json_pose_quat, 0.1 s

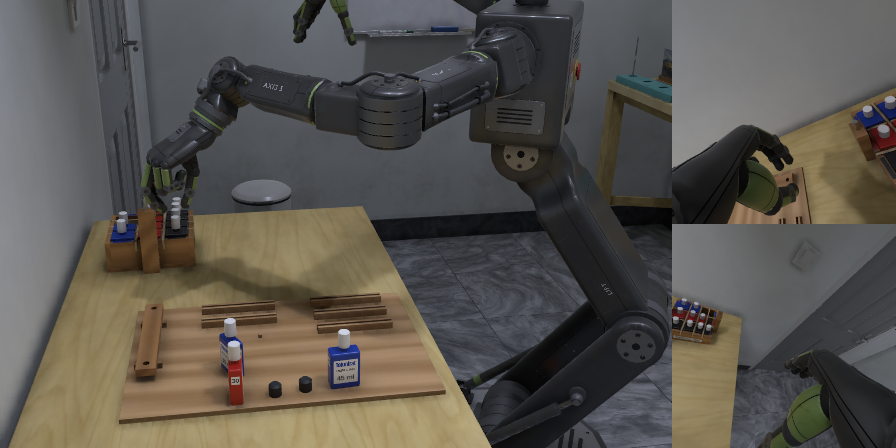R 424 52 386, 0 0 -100, 100 0 0, 96, tips 15 -12 123, 21 106 124, 4 106 125, -13 107 122, -28 104 102. L 510 517 177, 2 1 -100, -70 -72 -2, 24, tips 15 -28 125, 24 -66 125, 6 -67 125, -10 -40 66, -21 -39 59. Base. Camera -165 1526 611, 33 -87 -37, -93 -36 0
{"right": {"position": [0.424, 0.052, 0.386], "rotation": [0.000, 0.707, 0.707, -0.001], "gripper": 0.096, "thumb": [0.015, -0.012, 0.123], "index": [0.021, 0.106, 0.124], "middle": [0.004, 0.106, 0.125], "ring": [-0.013, 0.107, 0.122], "little": [-0.028, 0.104, 0.102]}, "left": {"position": [0.510, 0.517, 0.177], "rotation": [0.010, -0.927, 0.375, -0.005], "gripper": 0.024, "thumb": [0.015, -0.028, 0.125], "index": [0.024, -0.066, 0.125], "middle": [0.006, -0.067, 0.125], "ring": [-0.010, -0.040, 0.066], "little": [-0.021, -0.039, 0.059]}, "base": [0.000, 0.000, 0.000]}

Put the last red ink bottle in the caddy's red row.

{"left": {"position": [0.480, 0.547, 0.177], "rotation": [0.007, -0.954, 0.301, -0.001]}}
